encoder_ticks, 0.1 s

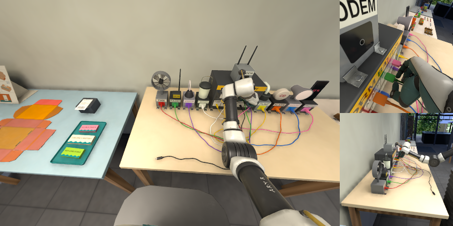R joints 49 8 65 -28 -83 88, 659 -401 109, 42 3 -90, 5 -100 -1, 4, tips 17 33 106, 18 60 107, 7 43 73, -10 40 65, -21 39 59. Torso joints 333. Base. Camera 95 3 582, 67 6 -74, 8 -100 -1
2604,2140,2785,1729,1100,3045,4,17,33,106,18,60,107,7,43,73,-10,40,65,-21,39,59,333,0,0,2048

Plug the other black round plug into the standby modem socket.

2606,2141,2781,1730,1101,3045,6,17,32,106,17,64,109,7,43,75,-10,40,66,-21,39,59,333,0,0,2048
